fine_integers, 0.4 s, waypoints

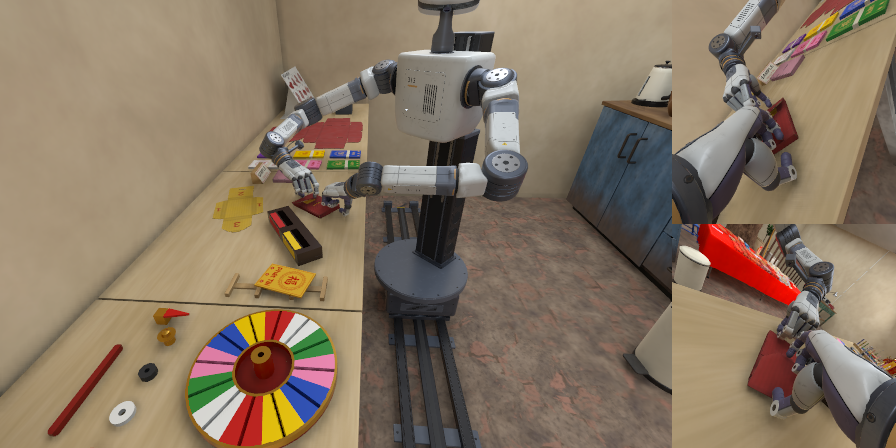R 551 -112 22, -2 32 -95, -9 94 32, 34, tips 15 14 111, 15 82 113, 6 43 74, -10 40 66, -21 39 60. L 522 -1 6, 3 -26 -97, -9 96 -26, 12, tips 17 -28 106, 17 -66 108, 6 -43 74, -10 -40 66, -22 -39 60. Base. Camera 1077 698 525, -52 -66 -54, -77 64 -4
55059,-11221,2230,1424,-30870,-5102,3420,1466,1354,11138,1528,8200,11319,628,4348,7397,-970,4014,6626,-2123,3917,5958,52178,-149,580,-1384,30933,-4036,1161,1738,-2822,10590,1728,-6644,10771,577,-4321,7382,-994,-4013,6582,-2151,-3934,5972,0,0,0

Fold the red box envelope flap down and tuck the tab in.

55157,-11518,1603,1413,-30790,-5097,4275,1466,454,11338,1533,8196,11316,628,4351,7441,-974,4015,6653,-2139,3920,5874,52196,-75,-75,-1377,30990,-3889,1247,1744,-2853,10601,1724,-6569,10984,572,-4327,7396,-1008,-4058,6515,-2105,-3949,5926,5,11,-1
